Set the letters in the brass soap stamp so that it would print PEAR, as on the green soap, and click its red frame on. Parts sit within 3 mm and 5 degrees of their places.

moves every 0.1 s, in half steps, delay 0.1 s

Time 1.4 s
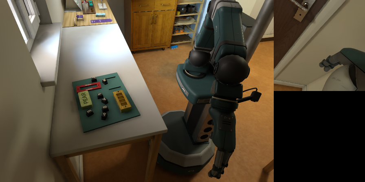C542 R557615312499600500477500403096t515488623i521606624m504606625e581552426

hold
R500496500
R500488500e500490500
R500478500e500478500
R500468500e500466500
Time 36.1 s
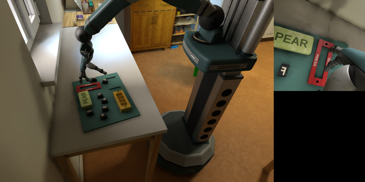C542 R450648437560580493421561510096t515488623i527643597m504607625e514539452

R498524499
R500524500
R502520501
R500516500500502500500
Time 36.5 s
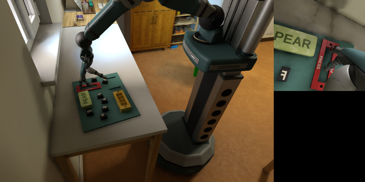C542 R449654436560580493421560510096t515488623i527643597m504607625e512543452

R496508494500512500500
R493502488499526502500
R486500484500542500500
R477500484500554500500m500501500
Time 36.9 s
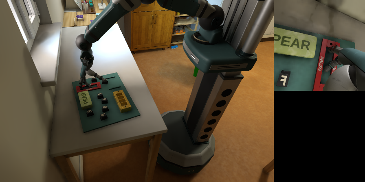C542 R448656434559580487422560517096t515488623i527643597m504606625e512545451

R470500489500560500500
R464500496500562500500
R460500500500560500500
R461500503500560500500
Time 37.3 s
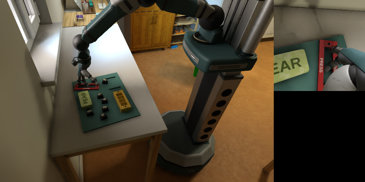C542 R441656431548580463437560549096t515488623i527643597m504606625e510549451

R463500506500560500500
R465500507499562502500
R465502507499562502500
R467500508500560500500
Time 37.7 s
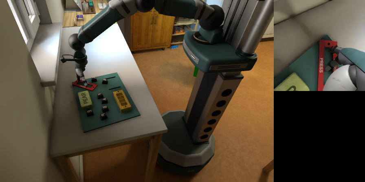C542 R432656432526580446466560572096t515488623i527643597m504606625e509554452

R471500510500560500500
R473502509500560500500
R475500510500562500500
R477500511500560500500m501501499
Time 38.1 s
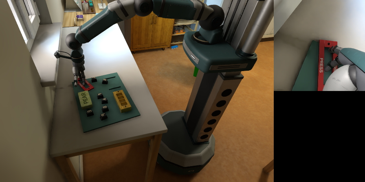C542 R425656433499580440502560580096t515488623i527643597m504606625e508559453

R481500511500554500500
R486500511499548502500
R489500508499542502500m499500500
R490500506500534500500m499499501
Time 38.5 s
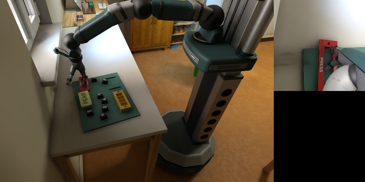C542 R419656436475580446534560572096t515488623i527643597m505607625e507562453

R493500505500524500500
R496500504500516500500
R499500502500504500500m501499501
R503498499500494500500m501500500
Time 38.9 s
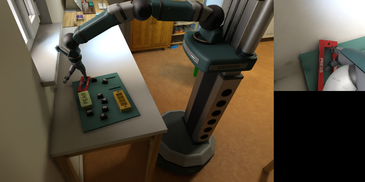C542 R417656438464580452548560564096t515488623i527643597m504606625e507563453

R506494496500486500500
R507486495500482500500
R507468495500484500500
R506452496500486500500
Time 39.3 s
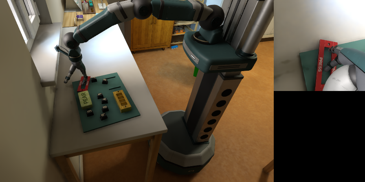C542 R419655437468580449542560568096t515488623i527643597m505606626e507561453

R503448499
R502458501
R500476500
hold
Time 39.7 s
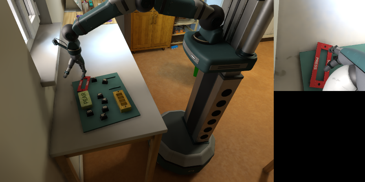C542 R419645436471580447538560570096t515488623i527643597m505606625e509553453

hold
hold
R511496487500480504500t500516502i496463525m499488500
R522490473499458511500i494443529
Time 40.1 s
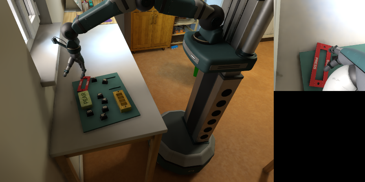C542 R420644436472580446536560571096t515488623i527643598m505606625e509553453

R536486458500438518500t500514501i495449522m500489500
R544486446503422521500t500507500i498470507m500488500
R548490439506414523500t500504500i500492501m500489500
R550496435508412524500t500504499i500496500m500495500
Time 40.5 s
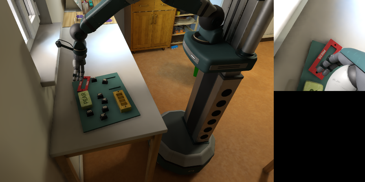C542 R429641425491578438488561578067t515505625i521586626m504589626e514539450

R551502434510412525500t500498500i500500499
R550506435514414527500t500506500i500491499m500496499
R551510434516414526500t500502500i500499500m500498500
R552514432518414527500t501512499i500492500m500496499
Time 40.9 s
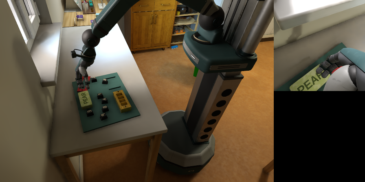C542 R440642412515584448431547555059t515508625i521581625m504584625e520530445

R553516433519416529500t500500499i500503500m500501500
R555516434521418530500i500503500
R555516434523418531500m500501500
R555518434524420532500
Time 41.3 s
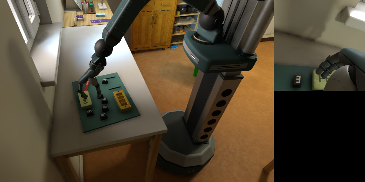C542 R452646398520594474403522505057t515511624i521582625m504584625e525527438

R552518439522426533500
R549516446521436530500
R541512458515450523500
R528508469512466517500
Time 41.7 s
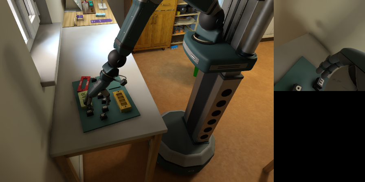C542 R462650387505600498410503456059t515510624i521584625m504584625e529526430

R515504483506482510500
R505502494
hold
hold
R500512500t500506500i500495500m500495500
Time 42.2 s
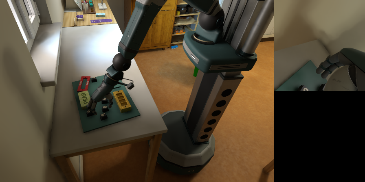C542 R464651384498600502416500446059t515510624i521584625m504584625e531526428

R500526500
R500536500t500506500i500495500
R500538500t500505500i500495500m500495500
R500534500500500500500i500495500
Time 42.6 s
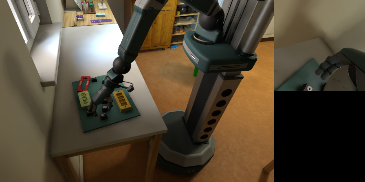C542 R464655384499600502416500446049t515515624i521579625m504580625e529529427

R500526500t500503500i500495500m500496500
R500518500t500503500i500495500m500496500
R500510500t500503500i500495500m500496500
Rt500504500i500496500m500496500
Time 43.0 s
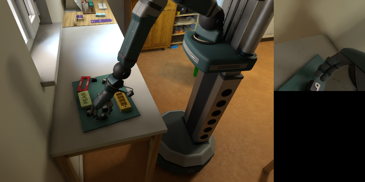C542 R464662384499600502416500446040t515519624i521573625m504575625e526533425

R500502500t500504500i500495500m500496500
Rt500504500i500495500m500496500
Rt500504500m500496500
Rt500504500i500495500m500496500
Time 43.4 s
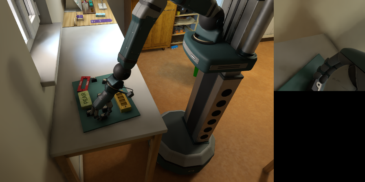C542 R464662384499600502416500446030t516523624i521567625m504570625e526534425

Rt500504500i500495500m500496500
R500498500t499504500i500495500m500496500
R500496500t500499500i500499500m500496500
R502484501t500499500m500496501
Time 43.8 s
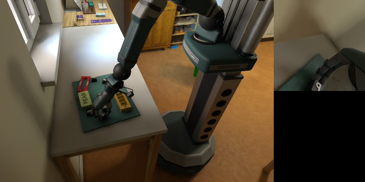C542 R464662384499600502416500446022t515526624i521563626m504565625e526534425

R501470503i500501500m500496500
R502454505m500495500
R506446514500502500500t500506499i500496499m500499499
R518454540500506500500t500512498i500493498m500499499
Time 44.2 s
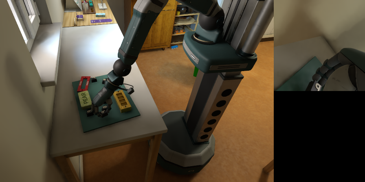C542 R465656385498600502416500446023t515524625i521563626m504561626e529529427

R530470566501508498500t501516496i499490497m500498498
R537486579501510498500i499492498m500496498
R540496582500512500500i499491498m500494498
R538500581500512500500t501513497i500490497
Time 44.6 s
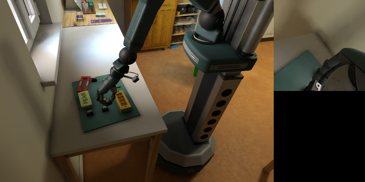C542 R471649397499600502413500451019t515528624i521562625m504562625e533519433

R535500578501512498500
R529502568501510498500
R524504556500508500500
R516508539500506500500
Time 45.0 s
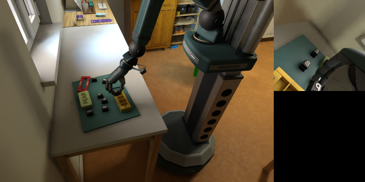C542 R479649413499600502409500459019t515527624i522561625m504561625e535515440

R511512523
R503510513501502498500
hold
hold
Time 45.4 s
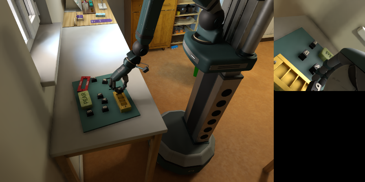C542 R481651419499600502407500462019t515527624i522561625m504561625e534515442

hold
R496502498
R495506497498502499500
R496512498
R498516499
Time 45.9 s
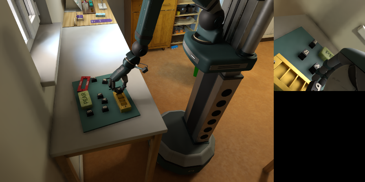C542 R481651419500600502407500463019t515527624i522561625m504561625e533515442

R500518500
R500518500
R500516500
R500514500t499511497m501492497
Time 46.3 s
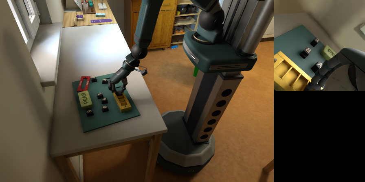C542 R481655418500600501407500463013t516530624i521554623m504562626e531518441

R499512502
hold
hold
R501504503
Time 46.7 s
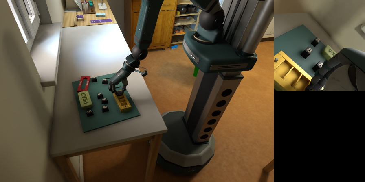C542 R481656418499600501407500463014t515529624i521554623m504561625e530519441

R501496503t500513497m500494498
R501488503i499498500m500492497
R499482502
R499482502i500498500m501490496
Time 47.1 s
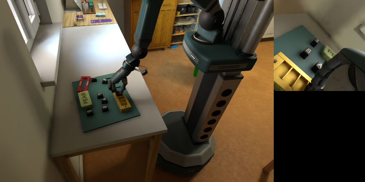C542 R481654418500600501407500463007t516534623i521552623m504560625e531518441

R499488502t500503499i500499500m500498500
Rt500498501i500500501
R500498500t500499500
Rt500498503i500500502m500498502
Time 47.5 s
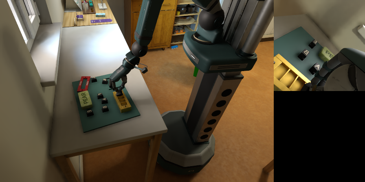C542 R481652418500600501407500463000t515539622i521552624m504555624e533516442

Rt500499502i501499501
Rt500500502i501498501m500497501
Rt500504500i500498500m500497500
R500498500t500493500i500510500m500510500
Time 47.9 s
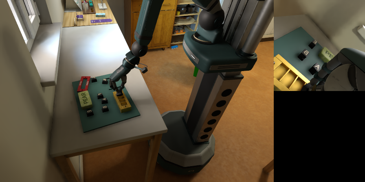C542 R481651418500600501407500463000t515538624i522552626m504552626e533515442

R500492500t500477499i500523500m500518500
R500482500t500470499i500523500m500524500
R500472500t500482500i500519500
R500470500t500494500m500510500
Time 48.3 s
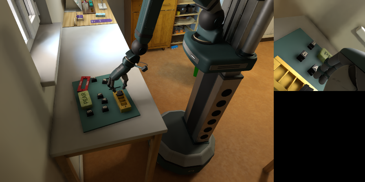C542 R481649418500600501407500463040t515517624i521572626m504572626e534514443

R500476500
R500484500m500502500
hold
hold
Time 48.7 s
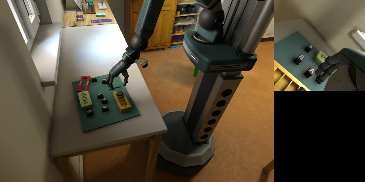C542 R481644418500600501407500463048t515515624i521579626m504578626e538510444

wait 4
Rt500496501i499505501m500494497
Rt500487501i497515501m501478485
Rt500479500i495521499m502467465
Rt500478498i495521497m502473459
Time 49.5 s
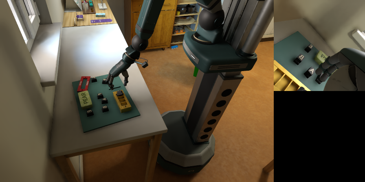C542 R481644418500600501407500463052t515510625i520585627m504570621e538510444

Rt500484498m501487469
Rm501497482
hold
Rm500500495
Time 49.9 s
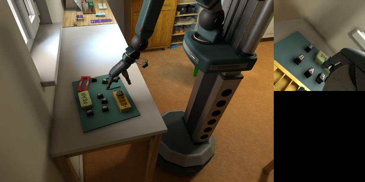C542 R481644418500600501407500463071t515488623i516605624m506543579e538510444

R499500502t500510502i500493502
R499502502499504497500t500515502i500489502
R496502503497508492500t500514501i500489501
R496504504496512489500t500510500i500488500
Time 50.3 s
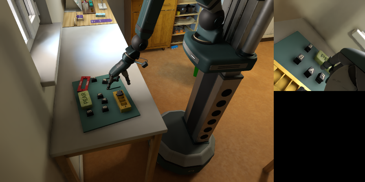C542 R481644418501600501407501464060t515496625i515599626m506543574e538510444

R496504504496512489500t500509499i500490499
R496504504497512487500t500511500i500489500
R496504504497514487500t500512500i500488500
R495504506496514489500t500511500i500487500
